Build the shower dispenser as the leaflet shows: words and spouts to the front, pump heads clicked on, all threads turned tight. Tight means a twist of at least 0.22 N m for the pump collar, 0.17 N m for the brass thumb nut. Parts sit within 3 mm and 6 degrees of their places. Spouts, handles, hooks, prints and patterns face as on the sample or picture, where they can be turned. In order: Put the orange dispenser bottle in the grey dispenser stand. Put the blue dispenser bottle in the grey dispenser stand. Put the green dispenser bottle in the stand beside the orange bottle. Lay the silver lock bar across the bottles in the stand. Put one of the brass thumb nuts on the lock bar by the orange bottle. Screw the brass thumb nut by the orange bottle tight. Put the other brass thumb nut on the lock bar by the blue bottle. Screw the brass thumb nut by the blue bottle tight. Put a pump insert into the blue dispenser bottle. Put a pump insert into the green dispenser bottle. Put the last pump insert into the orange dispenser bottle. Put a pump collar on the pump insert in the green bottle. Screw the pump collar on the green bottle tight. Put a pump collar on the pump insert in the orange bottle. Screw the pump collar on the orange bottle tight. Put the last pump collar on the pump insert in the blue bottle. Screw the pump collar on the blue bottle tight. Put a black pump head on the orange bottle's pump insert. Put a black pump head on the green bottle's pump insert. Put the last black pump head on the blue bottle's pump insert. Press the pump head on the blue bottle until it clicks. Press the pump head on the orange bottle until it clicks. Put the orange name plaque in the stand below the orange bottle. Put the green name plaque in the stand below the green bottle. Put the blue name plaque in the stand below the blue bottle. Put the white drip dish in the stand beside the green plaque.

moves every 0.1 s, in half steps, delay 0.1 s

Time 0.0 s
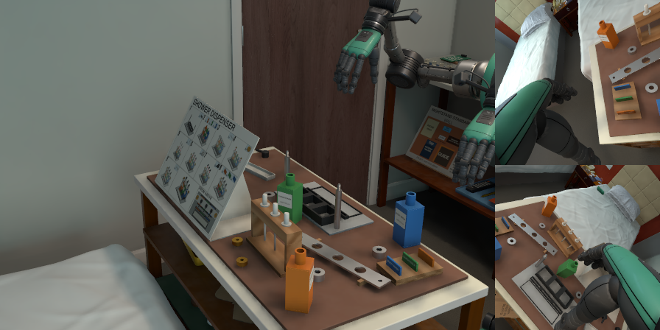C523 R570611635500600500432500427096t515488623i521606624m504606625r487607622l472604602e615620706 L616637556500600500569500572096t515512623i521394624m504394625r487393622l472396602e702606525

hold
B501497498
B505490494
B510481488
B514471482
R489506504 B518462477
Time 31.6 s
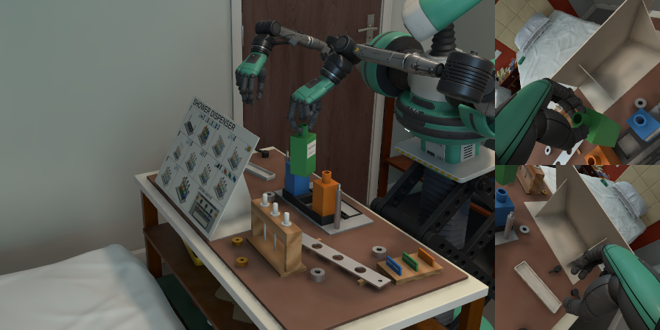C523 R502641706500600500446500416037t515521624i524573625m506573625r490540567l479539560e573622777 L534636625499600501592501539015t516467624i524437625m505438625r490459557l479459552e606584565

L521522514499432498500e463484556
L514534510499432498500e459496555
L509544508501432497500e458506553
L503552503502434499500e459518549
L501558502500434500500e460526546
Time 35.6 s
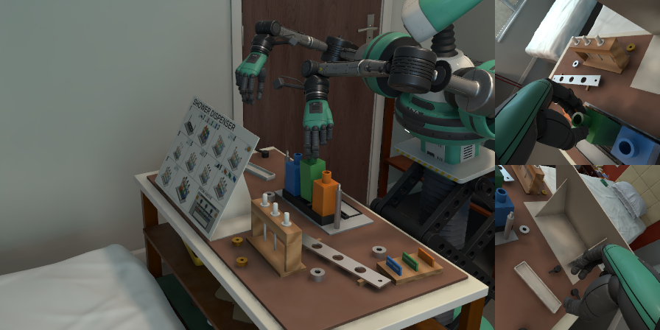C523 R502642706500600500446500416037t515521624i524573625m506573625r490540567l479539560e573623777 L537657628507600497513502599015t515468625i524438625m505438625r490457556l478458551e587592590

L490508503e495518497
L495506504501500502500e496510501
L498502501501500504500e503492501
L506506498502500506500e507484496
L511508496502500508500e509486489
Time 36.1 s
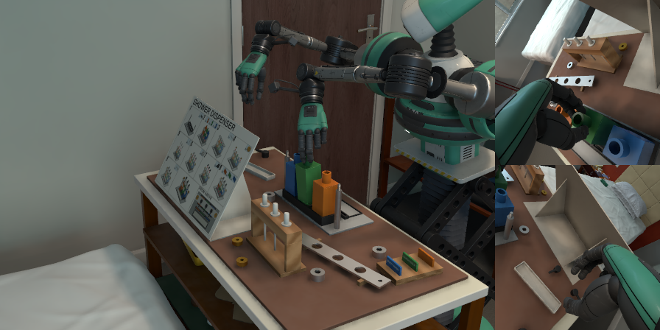C523 R502642706500600500446500416037t515521624i524573625m506573625r490540567l479539560e573623777 L535659629507600497515502599015t515468625i524438625m505438625r490457556l478458551e587593590

L515508495503500510500e511488482
L517510495503500510500e508496480
Le506496487
hold
hold
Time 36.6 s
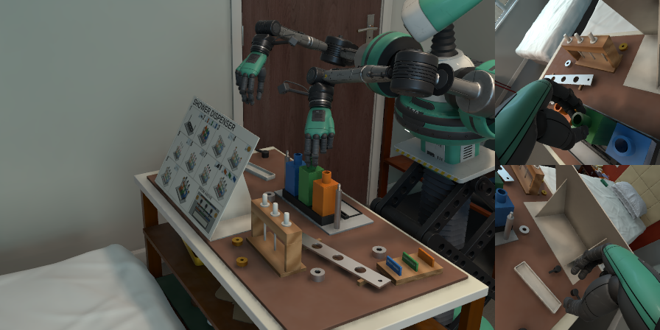C523 R502642706500600500446500416037t515521624i524573625m506573625r490540567l479539560e573623777 L538661628500600499515501599015t515468625i524438625m505438625r490457556l478458551e589591586

hold
hold
hold
L502512499
L502524499t501485495i498508497m500508497
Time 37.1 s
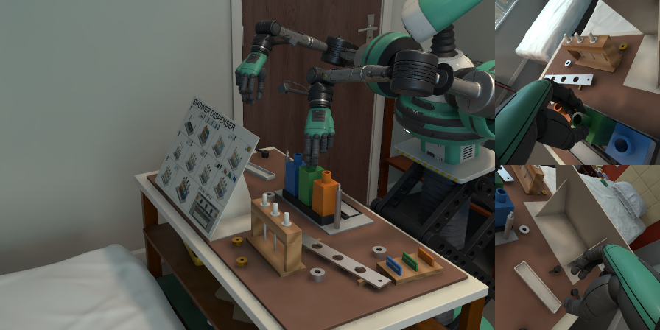C523 R502641706500600500446500416037t515521624i524573625m506573625r490540567l479539560e573623777 L538662628500600499515501599015t515468625i524438625m505438625r490457556l478458551e589592586

L500520500t500495499i499503499m500503499
Lt500501500i500499500m500499500
Lt500501500m500499500
Lt500501500i500498500m500498500
Lt500502500i500498500m500498500
Lt500507500i500494500m500494500r500501501l500501501
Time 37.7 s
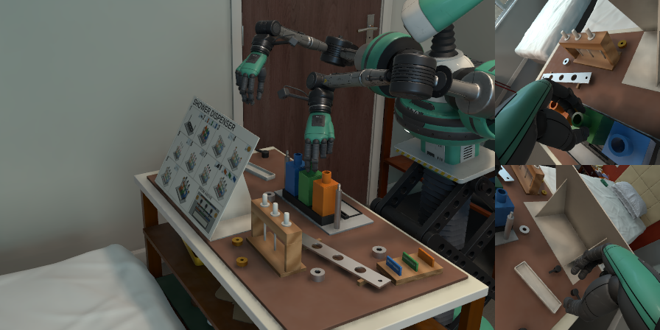C523 R502641706500600500446500416037t515521624i524573625m506573625r490540567l479539560e573623777 L538664628500600499515501599020t515470625i523435625m505435625r490457556l478458551e588593587

Lt500509500i500490500m500491500r500500503l500502504
Li500493500m501494500r500501504l500501503
Li500498500r500503505l501501505
Lr500502506
L500500500l501501504
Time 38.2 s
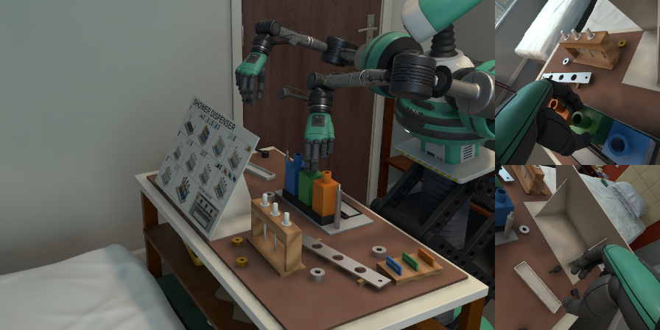C523 R502641706500600500446500416037t515521624i524573625m506573625r490540567l479539560e573623777 L538664628500600499515501599037t515479625i523427625m506428625r490460563l479461557e588593587

L500496500t500501500i500499500m500499500r500499503l500500502
L501472497500504500500t500507500i500493500m500493500r500500502l500500502
L503444489500508500500t500508500i500492500m500492500
L508444453500516500500
L513464416501524502500e555472422
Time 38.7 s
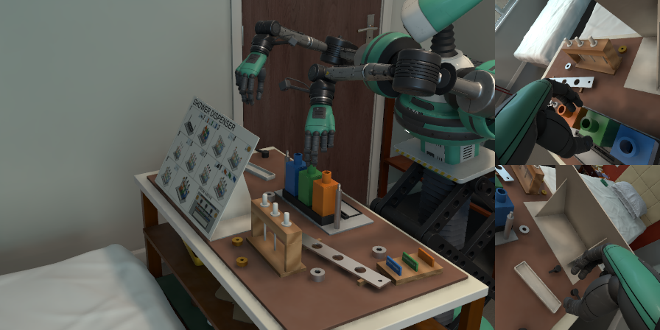C523 R501642706500600500446500416037t515521624i524573625m506573625r490540567l479539560e573623777 L539656624500600499522501598051t514486625i523420625m506420625r490460566l479461560e592589581

L515488396501528502500m500499500e567480409
L516504392500530500500
L515520395500530500500
L514536399498528501500
L513546403498528501500e573526433
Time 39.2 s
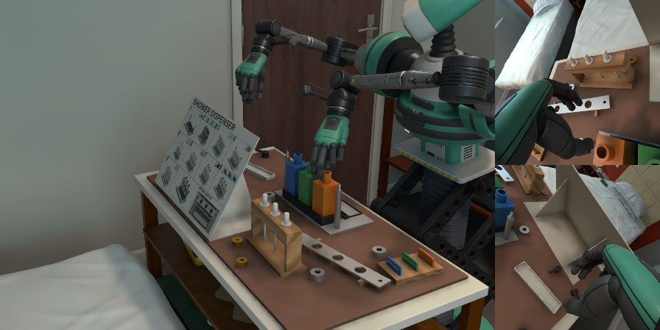C523 R502641706500600500446500416037t515521624i524573625m506573625r490540567l479539560e573623777 L543658596499600500548501588053t515487625i523419625m506419625r490460566l479461560e612589557

L512552406498528501500e573528441
L512554408498526501500e573532447
L514556407498526501500e577534452
L514556407500528500500e576536461
L514558412500528500500e574548464
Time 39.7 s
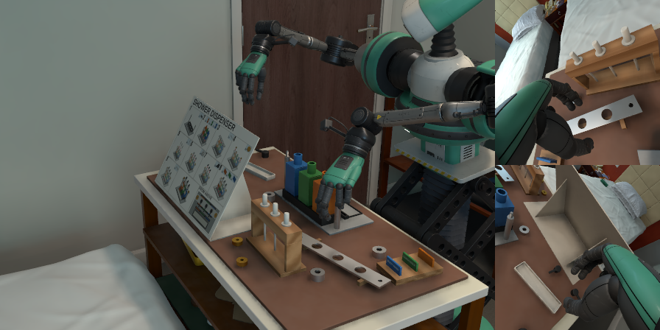C523 R502641706500600500446500416037t515521624i524573625m506573625r490540567l479539560e573623777 L546673570499600500569501572053t515487625i523419625m506419625r490460566l479461560e632598544

L510558434498522501500e555556474
Re500500500 L506558460499516503500e527540487
L501540485e509520495
Le500502500
hold
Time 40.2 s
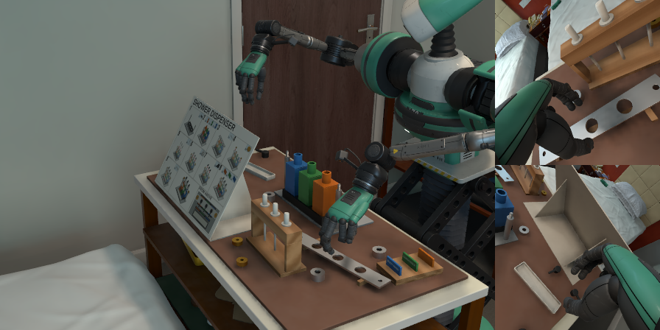C523 R502641706500600500446500416037t515521624i524573625m506573625r490540567l479539560e573622777 L548685561499600499578502563053t515487625i523419625m506419625r490460566l479461560e640606540

L502500499500500500500
hold
hold
L498516501
L499534503
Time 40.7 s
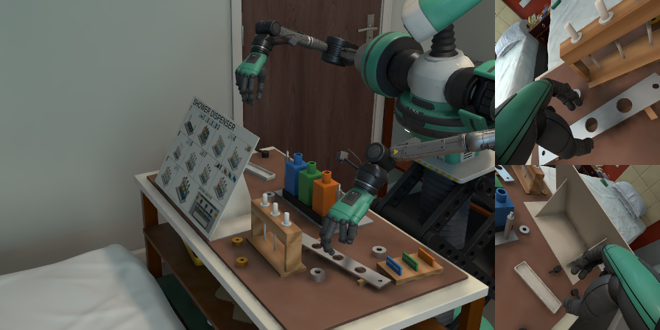C523 R502641706500600500446500416037t515521624i524573625m506573625r490540567l479539560e573622777 L548686561499600499578502563053t515487625i523419625m506419625r490460566l479461560e639607540

L501540502
L500534500t500497500i500503500m500503500
L500520500t500495500i500505500m500505500
L500506500t500495500m500505500
L500500500t500495500i500505500m500505500
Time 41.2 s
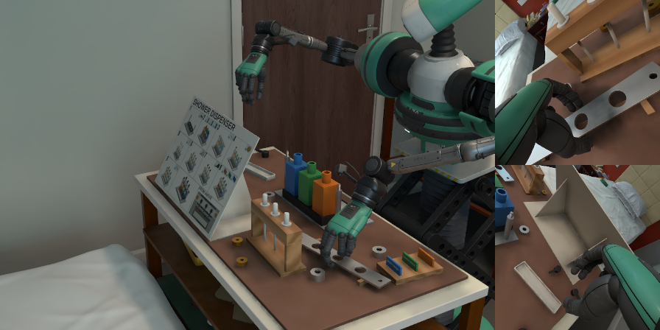C523 R502641706500600500446500416037t515521624i524573625m506573625r490540567l479539560e573622777 L548693561499600499578501563045t515483625i523424625m506424625r490460566l479461560e637610540

Lt500495500i500505500m500505500
Lt500495500i500505500m500505500
Lt500499500i501500500m500501500
Lt501487497i500505499m500505498r500500499l500500499
Lt502475493i499510497m500510496r500500497l500500497
L500494500t503468489i498515496m499515494l501500497
L501466502500502500500t503470490m499515495r500500497
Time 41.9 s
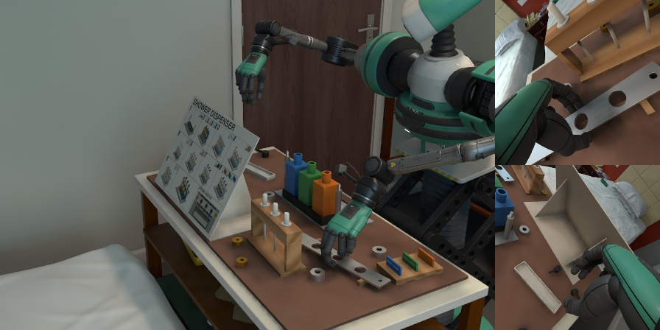C523 R502641706500600500446500416037t515521624i524573625m506573625r490540567l479539560e573622777 L548694561499600499578501563036t515478624i524427625m507427625r490460564l479461558e637610540

L499432511500504500500t503470490i498517496m499516495r500500497l501499498
L496416535500506500500l501500498e505464503
L492416561500506500500r500500497l500500498e484458509
L488424580499508498500l500500498e469464514
L485430591499508498500i499516496r499500497l500500498e454462521
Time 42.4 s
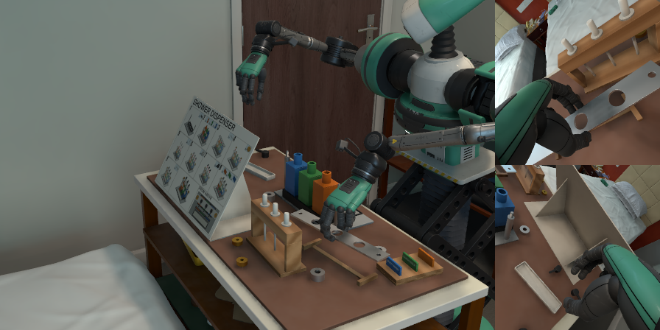C523 R502641706500600500446500416037t515521624i524573625m506573625r490540567l479539560e573622777 L546675570498600499581502559035t515478624i523428625m506428625r491460560l479460555e636601542

L488440594501508497500e449464525
L486438595502508499500r500499498l500499498e450462529
L486436593500508500500e448462534
L489444596500508500500e447462538
L486454601502508499500r499499499l500499499
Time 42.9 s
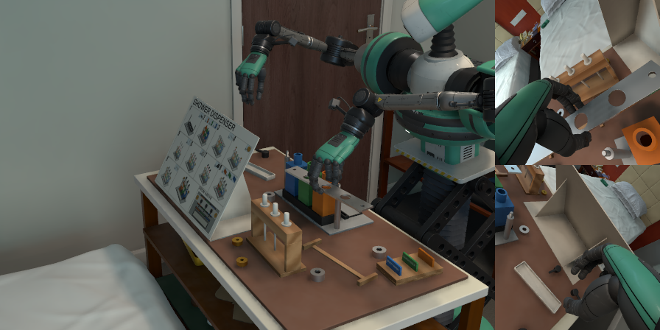C523 R502641706500600500446500416037t515521624i524573625m506573625r490540567l479539560e573622777 L543659595499600499585501553035t515478624i524428625m506428625r490459557l479459552e622591550

L484468606502508499500
L484486608502508499500
L485502605502508499500t502470490r500498499e433488561
L490524579e447498551
L494538548501504502500e462510533
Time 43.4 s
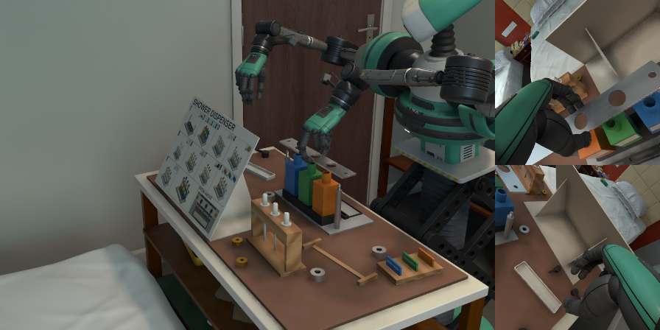C523 R501642706500600500446500416037t515521624i524573625m506573625r490540567l479539560e573623777 L539654623500600500588500547035t515478624i524428625m506428625r490458556l478458551e604587565

L498528520
L499508504
hold
hold
L502504499500502500500
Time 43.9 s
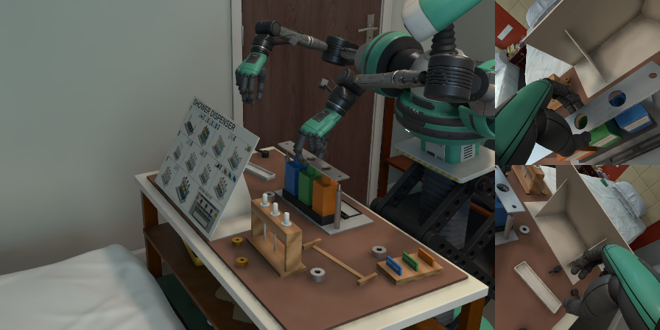C523 R502641706500600500446500416037t515521624i524573625m506573625r490540567l479539560e573622777 L538659627499600500589501546035t515478624i524428625m506428625r490457556l478458551e602589567

L503512501
L502514499
L502510499
L502506499
hold
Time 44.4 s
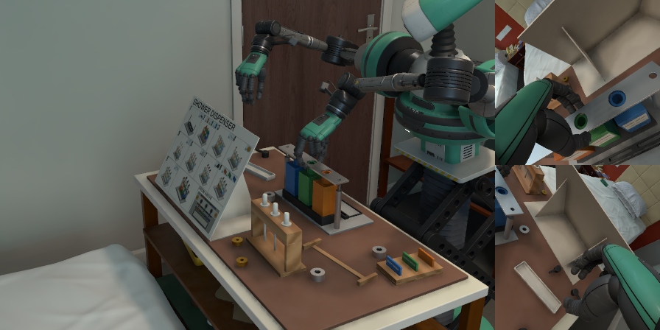C523 R502641706500600500446500416037t515521624i524573625m506573625r490540567l479539560e573622777 L538662628499600500589500545035t515478624i524428625m506428625r490457556l478458551e601590566

hold
hold
L500506500
L500516500
L500520500
L500520500t502477493i498512497m500512496
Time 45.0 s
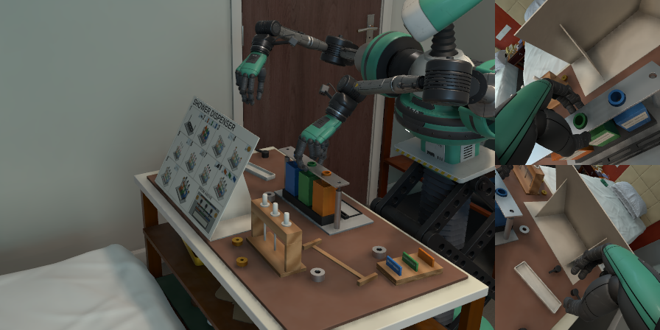C523 R502641706500600500446500416037t515521624i524573625m506573625r490540567l479539560e573622777 L538665628499600500589500545035t515478624i524428625m506428625r490457556l478458551e601592567

L500514500t500492498i499504499m500504499
Lt500501500i500499500m500499500
Li501498500
Lt500501500i501498500m500498500
Lt500501500i500497500m500497501
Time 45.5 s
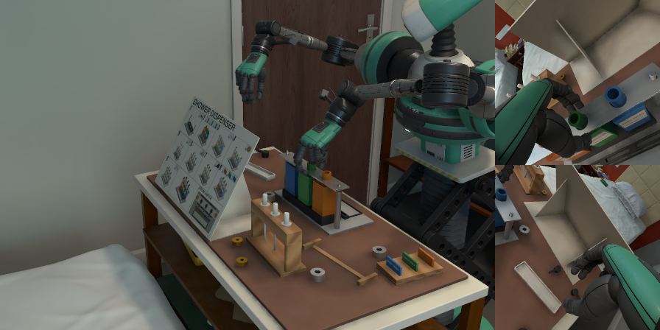C523 R502641706500600500446500416037t515521624i524573625m506573625r490540567l479539560e573622777 L538667628499600500589501545039t515481624i524426625m506427625r490457556l478458551e600592567

Lt500506500i500495500m500493501r500501501l500501501
Lt500508500i500493500m500489501r500501502l501502503
Lt500505500i500496501m500489501r500502506l501502505
Li500498500m500497500r500501504
Lm500502500
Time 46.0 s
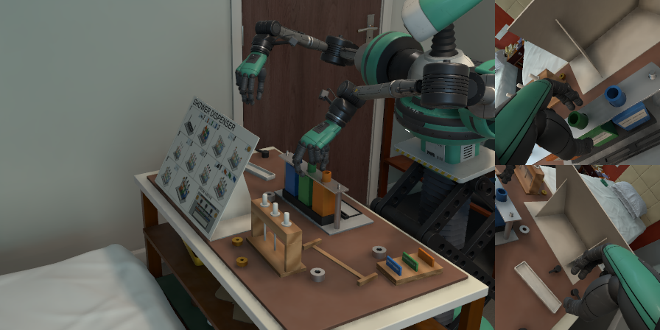C523 R502641706500600500446500416037t515521624i524573625m506573625r490540567l479539560e573622777 L538667628499600500589501545055t514488624i524419626m506416626r490459560l479461555e600593567

Lr500502503l500500502
L500496500r500502503
L500472500r500501503l500500502
L499444496500502500500l500500502e518472496
L483440474500510500500r500499501e532472481
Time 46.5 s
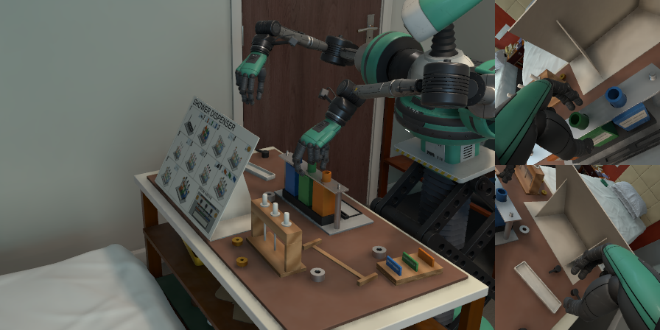C523 R501641706500600500446500416037t515521624i524573625m506573625r490540567l479539560e573622777 L538663627499600500589501545054t514488624i524419625m506418626r490461564l478461558e602590566

L463452445500518500500t501498500i500502500m500503500r500499502
L448466424499520498500t501495500i500505500m500505500l501500501
L443480415499520498500m500505500
L441484414500520500500t500495500i500505500m500505500
L442484416499522503500t500496500i500504500e525516473
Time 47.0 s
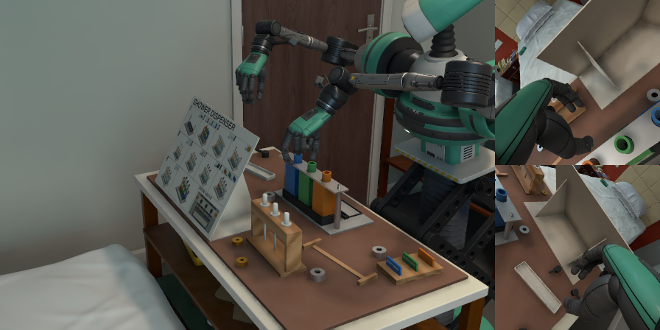C523 R502641706500600500446500416037t515521624i524573625m506573625r490540567l479539560e573623777 L526653610500600500595500530045t515483624i524424625m506424626r490460566l479461560e611592557

L444484417499522503500t500494499i499503500m500503499r500500499l500500499e515514482
L443484415500520500500t499500500i500501500m500501500r499500500l499500500e507514489
L441490414500520500500t500495499i500502500m500503499r500500499l500500499
L441498414498522501500t500501500i500500501m501500500r500500501l500500501
L442508416498522501500i500499500l501500500
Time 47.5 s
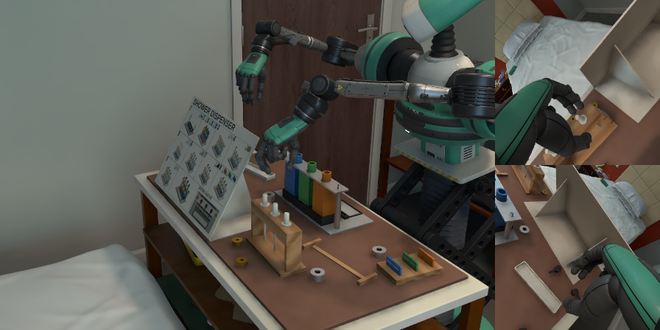C523 R502642706500600500446500416037t515521624i524573625m506573625r490540567l479539560e573623777 L510650587500600500599500510035t515478624i524428625m506428625r490460566l478461559e612597554

L444520417501522502500i500499500
L445534421501522502500
L447548427498522501500
L456564436498522501500
L465580450498522501500
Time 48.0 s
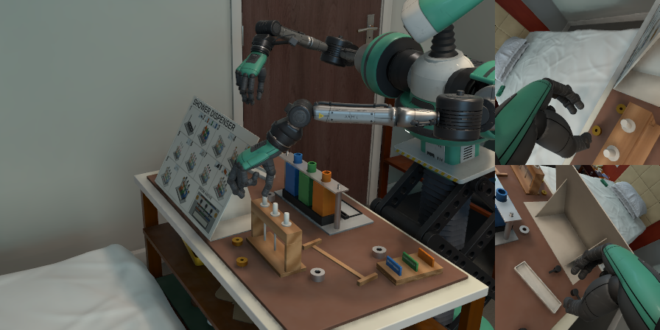C523 R502641706500600500446500416037t515521624i524573625m506573625r490540567l479539560e573623777 L495658566501600500599499490038t515480624i524427625m507427625r490460567l479461559e602611559

L478594469499522503500e463556535
L489600487499522503500
L499588496498518501500
L502572499500512500500
L500540500500506500500
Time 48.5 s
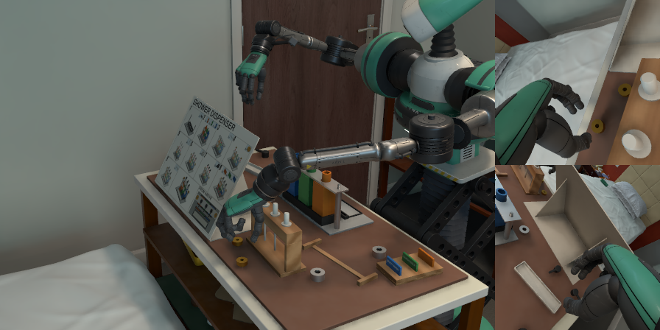C523 R502641706500600500446500416037t515521624i524573625m506573625r490540567l479539560e573623777 L491682560500600500596500472038t515480624i524427625m507427625r490460567l479461559e595625568

L501514502
L501500502
hold
hold
hold
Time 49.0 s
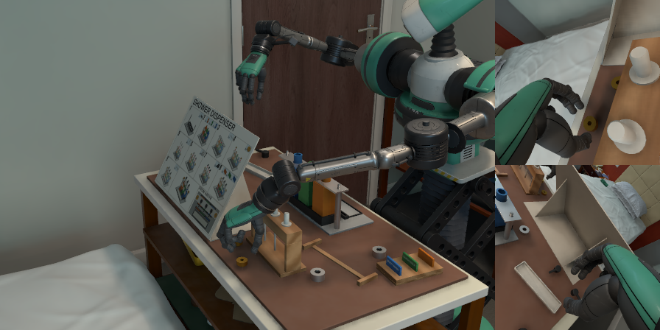C523 R502641706500600500446500416037t515521624i524573625m506573625r490540567l479539560e573623777 L491686560500600500595500470038t515480624i524427625m507427625r490460567l479461559e594626569

hold
L497498499
hold
L501498502
hold
hold
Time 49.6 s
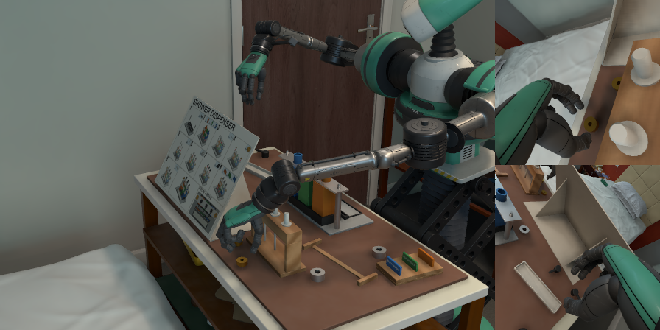C523 R502641706500600500446500416037t515521624i524573625m506573625r490540567l479539560e573623777 L491685560500600500595500470038t515480624i524427625m507427625r490460567l479461559e594626569

L500518500
L501536502
L501540502
L500534500t500498500i500503500m500502500
L500520500t500496500i500505500m500505500
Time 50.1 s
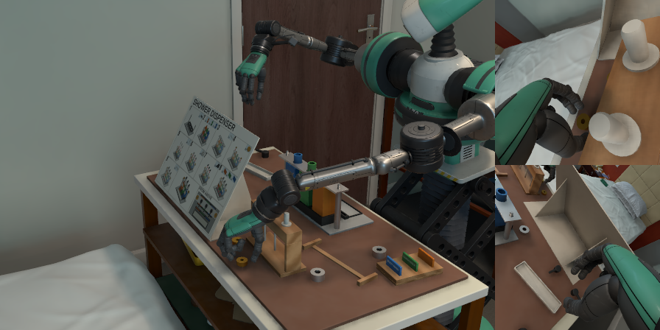C523 R501641706500600500446500416037t515521624i524573625m506573625r490540567l479539560e573623777 L491693560500600500595500470037t515479624i524427625m507427625r490460567l479461559e592630572

Li500505500
L500500500t500496500i500505500m500505500
Li500505500m500505500
Lt500497500i500505500m500505500
Lt500497500i500505500m500505500
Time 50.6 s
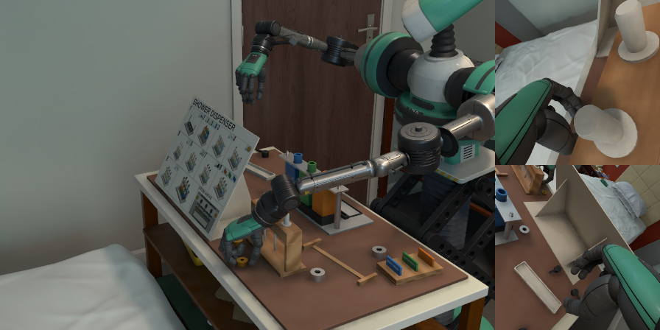C523 R502641706500600500446500416037t515521624i524573625m506573625r490540567l479539560e573623777 L491694560500600500595500470024t515474624i524435625m507435625r490460567l479461559e592631573

Lt500497500i500505500m500505500
Lt500499500i500501500m499500500r500500499
L500494500500498500500t501489497i499505498m499504498r500500498l500500499
L500464500500492500500t502478493i498509496m499508495r500500497l500500497
L499430498498484501500t503472490i498513495m499512494r500500497e528456449
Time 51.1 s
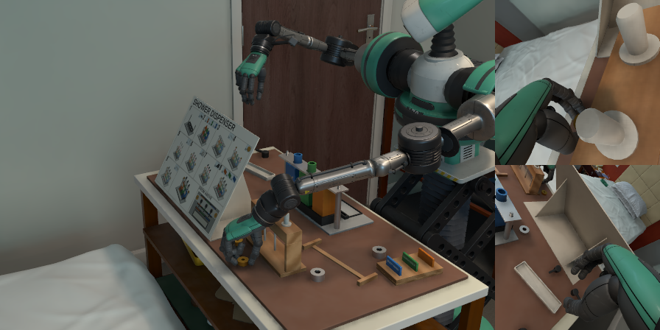C523 R501642706500600500446500416037t515521624i524573625m506573625r490540567l479539560e573623777 L491691560500600500596500472019t515472624i524438625m506438625r490460565l479461558e593629570

L502406499500474500500t502474491i498514495r500500497l501500497e528438451
L504396501502466499500i498515495m500511496r500500497e528430462
L508390506501462502500r500500497l501499498
L519394513500462500500r500500497l500500498
L538404526502462499500
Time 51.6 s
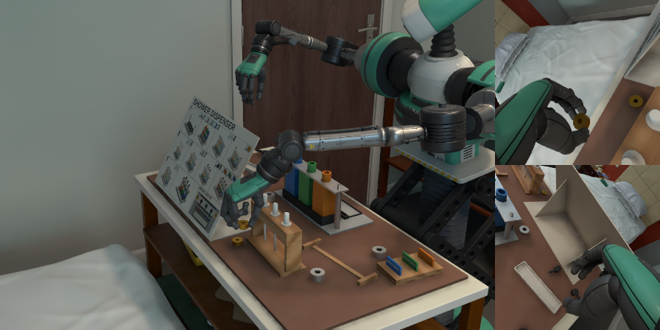C523 R502642706500600500446500416037t515521624i524573625m506573625r490540567l479539560e573623777 L493664561500600499600500502018t514471624i524438625m506439625r490460560l479460554e602610559

L556418539502460499500i497514495r500499497l500500498
L572436548502460499500e553428475
L583452555499462498500e551438482
L588472560499462498500t504474491r499499499l500499499e544448488
L591494561501462497500e537466490
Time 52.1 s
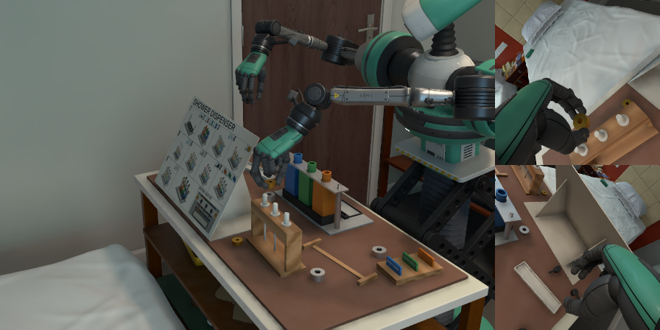C523 R502642706500600500446500416037t515521624i524573625m506573625r490540567l479539560e573622777 L513649574499600499592501538018t515471624i524438625m506439625r490459557l479460552e616593553

L588500560502462499500e530470495
L590512559501462497500r500499499l500499499e518480498
L591516561501464497500e511480503
L591518561501464497500e501484508
L591518561501464497500e494482513
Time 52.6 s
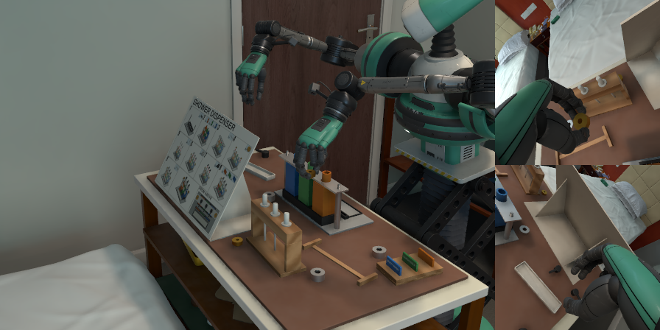C523 R502641706500600500446500416037t515521624i524573625m506573625r490540567l479539560e573623777 L537651590498600499574501567018t515471624i524438625m506439625r490458556l478458551e621587552

L586522559503464495500e485484518
L565530546501470497500
L541540531501476497500
L519530515501486496500
L506512504
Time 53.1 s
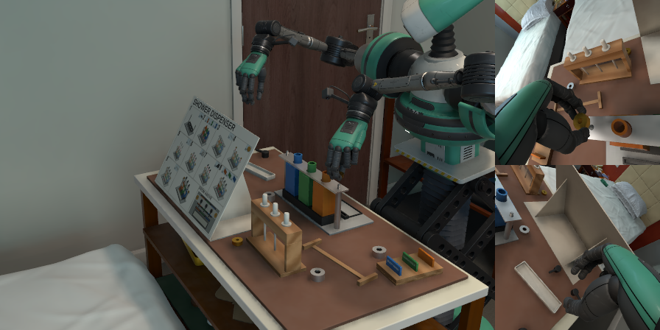C523 R502641706500600500446500416037t515521624i524573625m506573625r490540567l479539560e573623777 L552659600499600500555500584018t515471624i524438625m506439625r490458556l478458551e616586556

hold
hold
hold
hold
L500508500499500503500
L501518497497500505500
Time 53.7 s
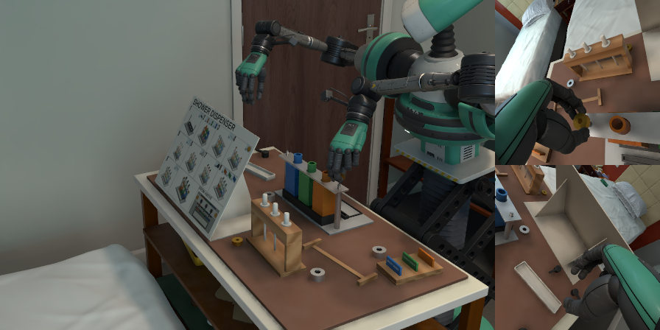C523 R502641706500600500446500416037t515521624i524573625m506573625r490540567l479539560e573623777 L552659600500600500555500584018t515471624i524438625m506439625r490458556l478458551e616586556

L501520497
L501516497498502501500
L500508500498522501500
L499502498498544501500e538498475
L499502498500554500500
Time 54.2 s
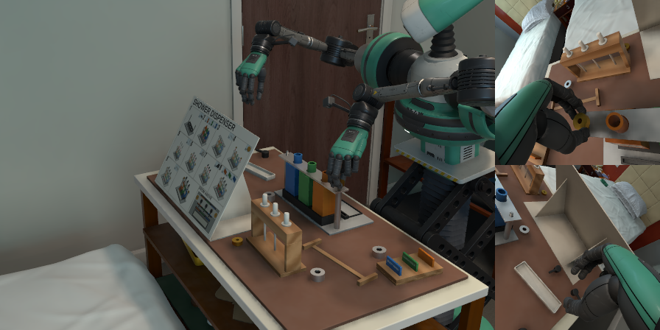C523 R502641706500600500446500416037t515521624i524573625m506573625r490540567l479539560e573623777 L553663600498600498564503577018t515471624i524438625m506439625r490458556l478458551e619587554

L499502498500556500500
L499502498500556500500
L499502498500556500500e552518473
L499502498500556500500
L499502498501552502500t501474491r500499500
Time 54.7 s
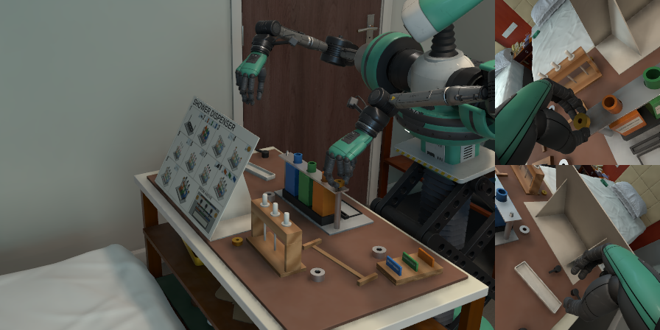C523 R502641706500600500446500416037t515521624i524573625m506573625r490540567l479539560e573623777 L553663600498600499594502535018t516471624i524438625m506439625r490458556l478458551e633591546

L499502498501534502500
Le513500496
hold
hold
Lt501480493i498511496m500507497
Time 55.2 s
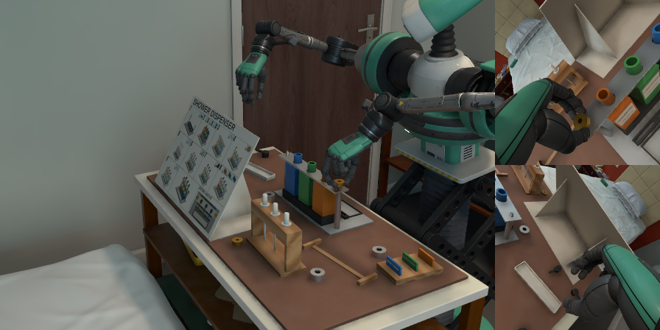C523 R502641706500600500446500416037t515521624i524573625m506573625r490540567l479539560e573623777 L553663600497600500599503516018t515471624i524438625m506439625r490457556l478458551e637593544

Lt500493498i499504499m500503499
Lt500501500i500499500m500499500
Lt500501500i500499500m500499500
Lt500501500i500498500m500498500
Lt500502500i500498500m500498500
Lt500505500i500494500m500493500r500501501l500501501
Lt499509500i500491500m500490500r500502504
L500500500t499506500i500492500m500491500l501502505
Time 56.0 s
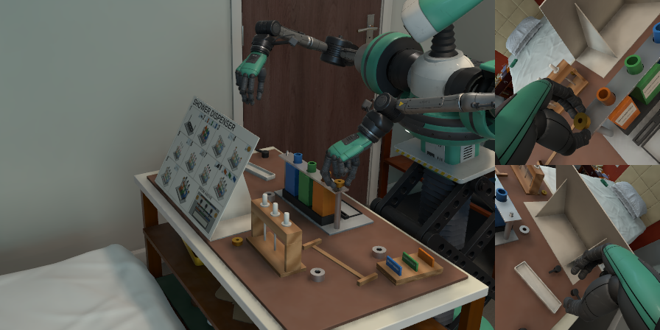C523 R502641706500600500446500416037t515521624i524573625m506573625r490540567l479539560e573623777 L552664599497600500599503516029t516477624i524432625m506433625r490458557l478459551e637593544

Lt500502500r500501507l501501504
Ll501502504
Lr500500504l500500504
L500500500500494500500r500500502
L499498503501466496500l500500502
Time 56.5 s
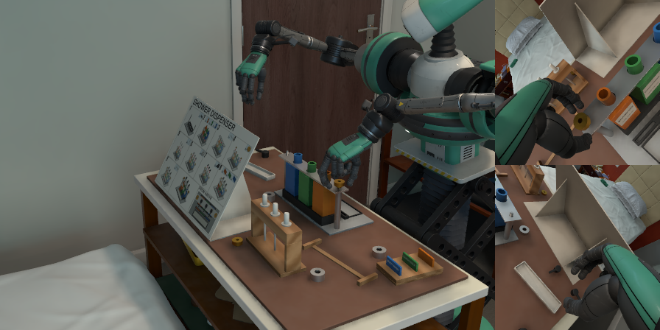C523 R502641706500600500446500416037t515521624i524573625m506573625r490540567l479539560e573623777 L552664599497600500599503516040t515481624i524426625m506426625r490460565l479461558e636593544

L499496503500440494500r500500501
L499496503499454496500e454478525
hold
L502498499500498500500
hold
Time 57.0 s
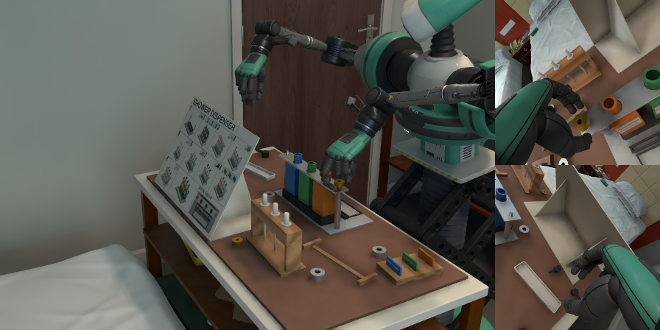C523 R501642706500600500446500416037t515521624i524573625m506573625r490540567l479539560e573622777 L552663600500600500589500545040t515481624i524426625m506426625r490460566l478461559e628589548

L499498498
L491498497
L484500490
L489500478
L493500466t499499500
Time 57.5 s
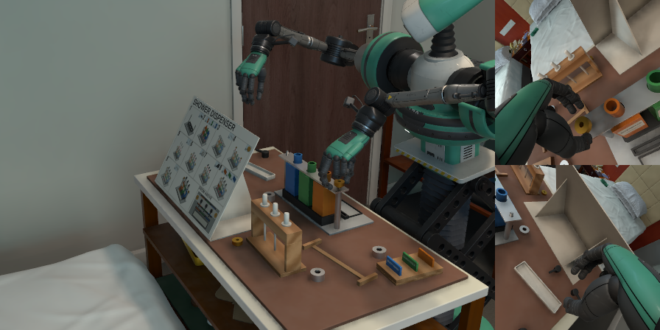C523 R502642706500600500446500416037t515521624i524573625m506573625r490540567l479539560e573623777 L550663598500600500589500545042t516483624i524426625m506426625r490460566l478461559e629590548

L484500463
L468500472t499494500
L458502494t500493500
L461502517e464490518
L477500535t503495500
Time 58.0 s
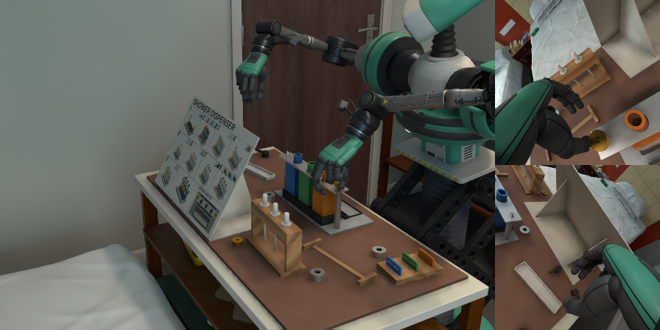C523 R502641705500600500446500416037t515521624i524573625m506573625r490540567l479539560e573622777 L544664593500600500589500545040t511480624i524426625m506426625r490460566l478461559e626590549

L499498544t505498500
L522500537t505501501
L536502522t504504501
L540502502t501507501
L536500482t498508501
